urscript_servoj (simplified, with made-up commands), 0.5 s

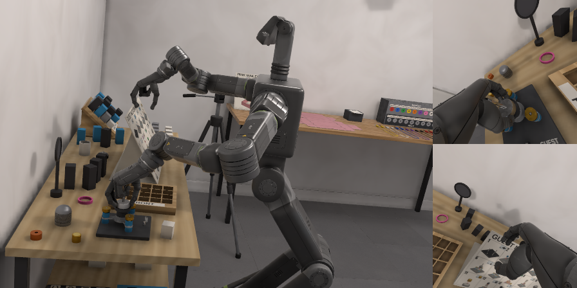R joints 86 22 -66 106 53 -103 70, 483 -34 312, 0 0 -100, 100 3 0, 45, tips 15 17 124, 24 77 125, 7 77 126, -10 40 66, -21 40 59. L joints 32 76 -49 121 35 -66 72, 413 379 89, 0 0 -100, -94 -35 0, 34, tips 15 -22 124, 24 -70 125, 6 -73 125, -10 -41 62, -21 -40 56. Torso joints 331. Base. Camera 41 1668 690, 8 -96 -27, -98 -12 14
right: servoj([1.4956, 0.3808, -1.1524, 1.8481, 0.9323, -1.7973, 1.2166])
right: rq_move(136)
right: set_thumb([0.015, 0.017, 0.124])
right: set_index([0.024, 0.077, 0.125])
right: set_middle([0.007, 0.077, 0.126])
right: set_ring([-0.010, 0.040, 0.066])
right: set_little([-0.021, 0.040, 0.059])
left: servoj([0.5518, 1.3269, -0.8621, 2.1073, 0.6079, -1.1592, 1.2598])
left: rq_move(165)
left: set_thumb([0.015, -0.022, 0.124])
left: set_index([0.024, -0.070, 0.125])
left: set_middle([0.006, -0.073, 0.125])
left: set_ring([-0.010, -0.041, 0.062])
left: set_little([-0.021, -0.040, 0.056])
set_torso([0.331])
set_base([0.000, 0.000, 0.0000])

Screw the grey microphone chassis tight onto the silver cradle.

right: servoj([1.4952, 0.3825, -1.1518, 1.8491, 0.9326, -1.7969, 1.2160])
right: rq_move(137)
right: set_thumb([0.014, 0.017, 0.124])
right: set_ring([-0.010, 0.040, 0.065])
left: servoj([0.5890, 1.4437, -0.9085, 1.9202, 1.3091, -0.6595, 0.0557])
left: rq_move(207)
left: set_thumb([0.017, -0.044, 0.119])
left: set_index([0.023, -0.059, 0.123])
left: set_middle([0.005, -0.062, 0.122])
left: set_ring([-0.010, -0.042, 0.056])
left: set_little([-0.021, -0.041, 0.052])
